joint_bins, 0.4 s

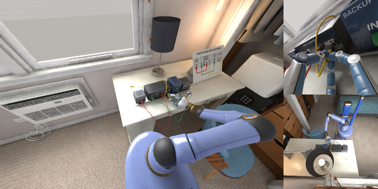R joints 103 65 41 111 59 58 -1, 430 -278 47, 90 43 -6, 15 -43 -89, 3, tips 0 -13 144, 3 2 142, -10 7 144. Torso joints 407. Base. Camera 14 125 654, 63 -22 -75, -33 -95 0

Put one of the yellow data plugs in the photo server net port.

127 130 131 127 128 125 130 0 127 128 128 128 128 128 128 128 128 128 128 128 128
